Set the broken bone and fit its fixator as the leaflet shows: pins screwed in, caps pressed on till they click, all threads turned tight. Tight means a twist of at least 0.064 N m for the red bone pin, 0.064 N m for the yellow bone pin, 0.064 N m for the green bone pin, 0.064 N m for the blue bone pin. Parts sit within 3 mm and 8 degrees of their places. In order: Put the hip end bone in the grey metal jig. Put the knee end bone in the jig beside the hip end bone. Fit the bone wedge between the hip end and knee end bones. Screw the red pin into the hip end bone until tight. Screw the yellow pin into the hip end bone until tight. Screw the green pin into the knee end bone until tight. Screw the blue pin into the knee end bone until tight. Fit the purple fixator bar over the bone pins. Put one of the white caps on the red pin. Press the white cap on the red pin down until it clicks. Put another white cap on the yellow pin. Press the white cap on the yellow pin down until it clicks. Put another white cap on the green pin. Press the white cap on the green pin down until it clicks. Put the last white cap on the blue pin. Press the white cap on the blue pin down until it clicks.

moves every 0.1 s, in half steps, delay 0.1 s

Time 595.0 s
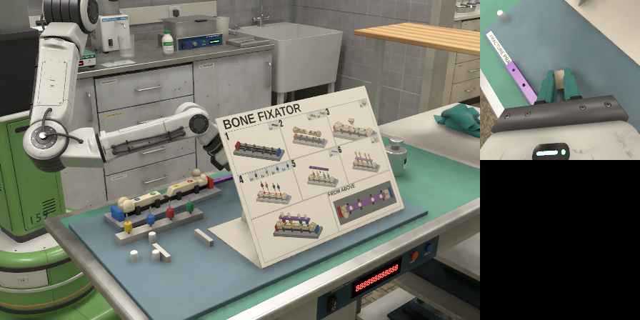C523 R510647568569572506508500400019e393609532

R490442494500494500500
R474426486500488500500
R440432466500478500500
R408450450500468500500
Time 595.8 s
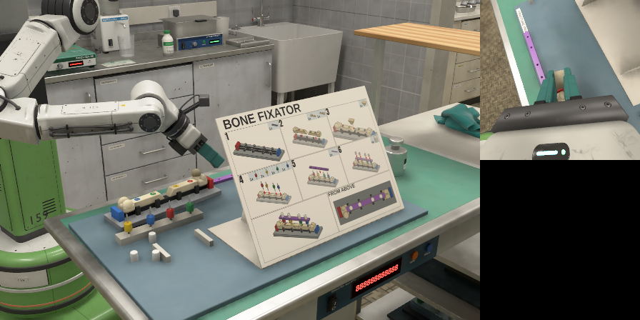C523 R483629554563572528541500409019e368586519

R390506437500462500500e406486538
R398512443500468500500e426494538
R424520458500478500500
R452528472502486500500
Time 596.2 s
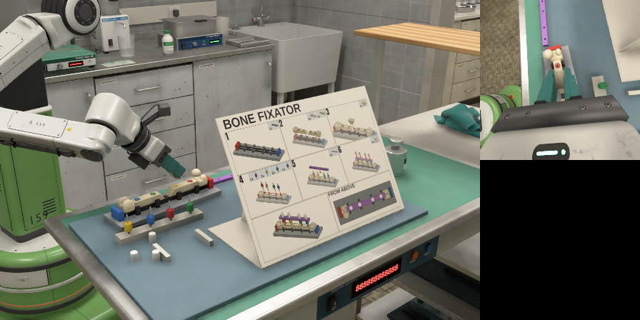C523 R463630542555572542561500421019e348581525

R478522486
R492510496500498500500
R498502500
hold
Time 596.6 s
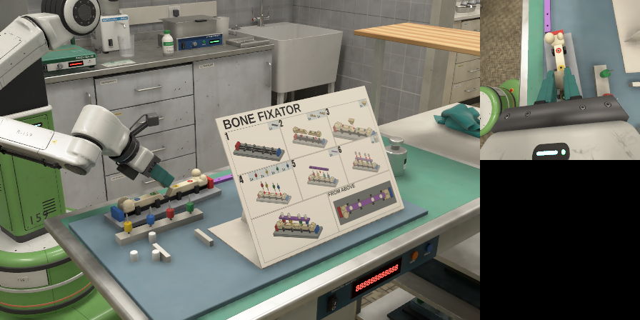C523 R456634539553572546566500425019e345582528

hold
R500510498
R502520496
R502524496
R500520498
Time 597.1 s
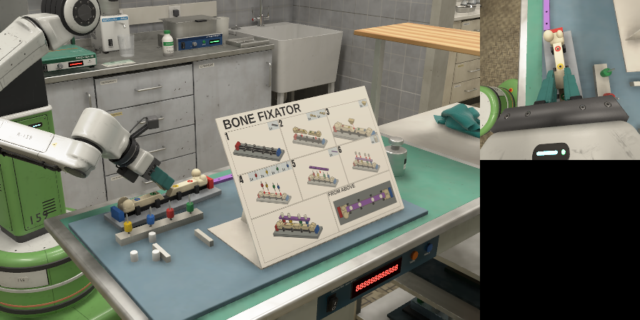C523 R456636538553572546566500425019e345583529

R500516500
R500512500
R500508500
R500506500
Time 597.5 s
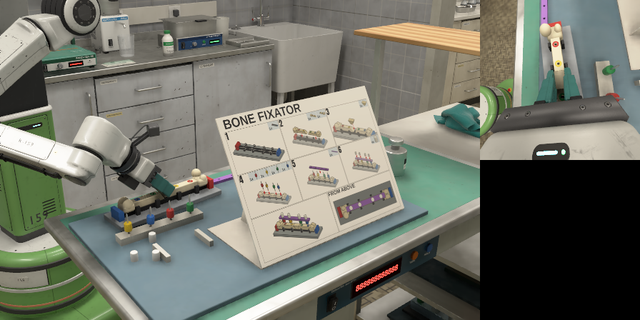C523 R456640538553572546566500425019e346585530

hold
hold
R498502500500500502512
hold
hold
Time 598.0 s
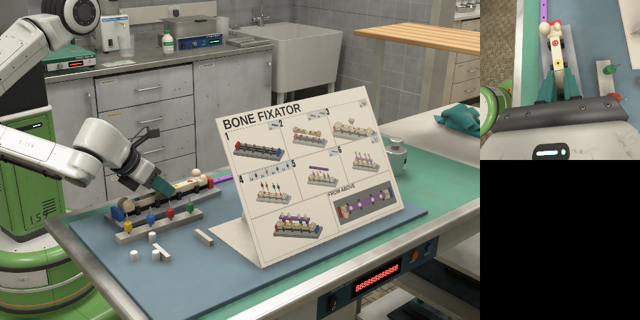C523 R456640538553572546566500424019e346585530

hold
R500500502
hold
R500492500
